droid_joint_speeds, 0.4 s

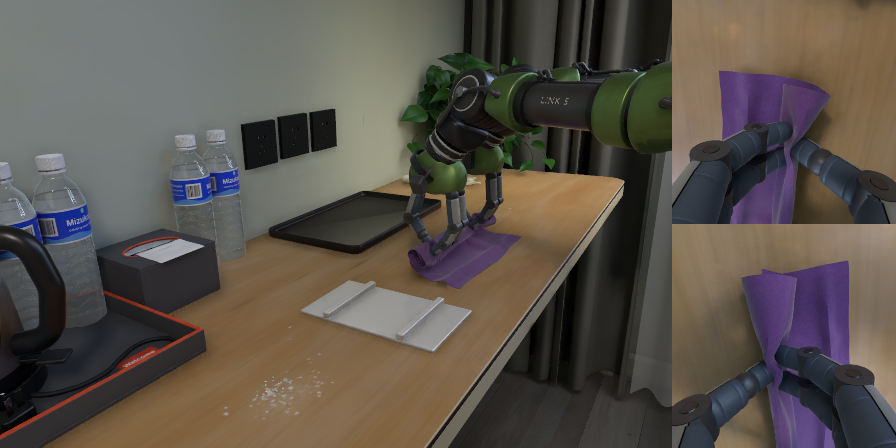R joints -28 -9 100 -21 -56 -145, 434 -73 794, -1 0 -100, -100 1 1, 0, tips 0 -14 145, 12 1 145, -12 0 146. L joints -26 -10 100 -19 -55 -149, 435 83 795, -1 0 -100, 100 -1 -1, 0, tips 0 13 144, 12 -2 145, -12 -2 145. Torso joints 688. Base. Camera 96 793 1077, 58 -76 -30, -80 -59 -4

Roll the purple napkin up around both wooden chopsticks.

[0.06, 0.13, -0.20, 0.02, 0.09, -0.04, 1.00, 0.000, -0.005, 0.001, 0.000, 0.011, 0.003, 0.000, 0.013, 0.004, 0.06, 0.13, -0.21, 0.02, 0.09, -0.03, 1.00, 0.000, 0.003, 0.002, 0.000, -0.010, 0.002, 0.000, -0.012, 0.002, 0.000, 0.000, 0.000, 0.000]
